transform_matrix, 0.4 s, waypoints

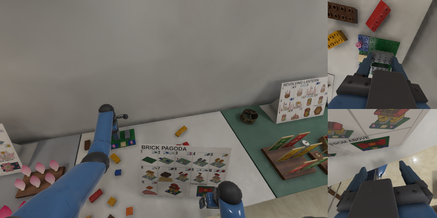R 232 -221 79, 0 0 -100, -3 -100 0, 94. L 632 312 54, 0 0 -100, 97 23 0, 56. Base. Camera 110 0 852, 68 0 -73, 0 -100 0
right matrix: 1.000 -0.030 0.002 0.232 -0.030 -1.000 -0.001 -0.221 0.002 0.001 -1.000 0.079; gripper: 0.094
left matrix: -0.234 0.972 -0.001 0.632 0.972 0.234 0.002 0.312 0.002 0.000 -1.000 0.054; gripper: 0.056
base: 0.000 0.000 0.000

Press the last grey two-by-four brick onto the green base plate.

left matrix: -0.226 0.974 -0.001 0.632 0.974 0.226 0.002 0.311 0.002 0.000 -1.000 0.031; gripper: 0.047
